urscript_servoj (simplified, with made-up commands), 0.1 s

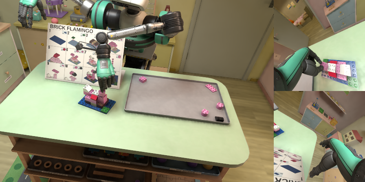R joints 18 115 30 103 108 -78 24, 493 -360 1106, 0 0 -100, 100 0 0, 96, tips 15 -12 123, 21 106 124, 4 106 125, -13 107 122, -28 104 102. L joints 136 14 -115 85 83 -80 98, 622 30 907, 0 -1 -100, -87 -49 0, 0, tips 14 -37 124, 16 -59 126, 6 -44 74, -10 -40 66, -21 -39 59. Torso joints 123. Base. Camera 1287 357 1499, -75 -18 -63, -29 95 7
right: servoj([0.3138, 1.9997, 0.5238, 1.7893, 1.8797, -1.3610, 0.4213])
right: rq_move(0)
right: set_thumb([0.015, -0.012, 0.123])
right: set_index([0.021, 0.106, 0.124])
right: set_middle([0.004, 0.106, 0.125])
right: set_ring([-0.013, 0.107, 0.122])
right: set_little([-0.028, 0.104, 0.102])
left: servoj([2.3679, 0.2450, -1.9995, 1.4842, 1.4412, -1.3986, 1.7162])
left: rq_move(255)
left: set_thumb([0.014, -0.037, 0.124])
left: set_index([0.016, -0.059, 0.126])
left: set_middle([0.006, -0.044, 0.074])
left: set_ring([-0.010, -0.040, 0.066])
left: set_little([-0.021, -0.039, 0.059])
set_torso([0.123])
set_base([0.000, 0.000, 0.0000])

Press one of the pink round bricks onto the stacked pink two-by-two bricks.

right: servoj([0.2995, 2.0146, 0.5300, 1.7738, 1.8889, -1.3543, 0.4158])
left: servoj([2.3437, 0.2361, -2.0207, 1.4860, 1.4247, -1.3862, 1.7319])
left: rq_move(253)
left: set_thumb([0.015, -0.035, 0.125])
left: set_index([0.016, -0.058, 0.125])
left: set_ring([-0.010, -0.041, 0.066])
set_torso([0.122])
